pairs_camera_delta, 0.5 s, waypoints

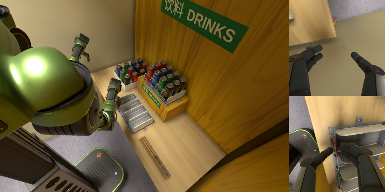R -231 69 1164, 15 52 84, 82 -54 18, 17, tips 0 -18 145, 12 16 146, -12 16 147. L -555 -325 1264, -8 42 91, -97 18 -16, 72, tips 0 45 146, 12 -44 146, -12 -44 147. Base. Camera 1010, 6 -64 -77

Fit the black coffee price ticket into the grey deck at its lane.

R: position x=+50 y=+20 z=-74 rotation rx=+1.3 ry=+0.6 rz=-0.4 grip=+5 thumb thumb_x=+0 thumb_y=-2 thumb_z=+0 index index_x=+0 index_y=+2 index_z=+0 middle middle_x=+0 middle_y=+2 middle_z=+0 | L: position x=+0 y=+0 z=+0 rotation rx=+0.0 ry=+0.0 rz=+0.0 grip=+1 thumb thumb_x=+0 thumb_y=+0 thumb_z=+0 index index_x=+0 index_y=+0 index_z=+0 middle middle_x=+0 middle_y=+0 middle_z=+0 | base forward=+0 left=+0 turn_left=+0.0
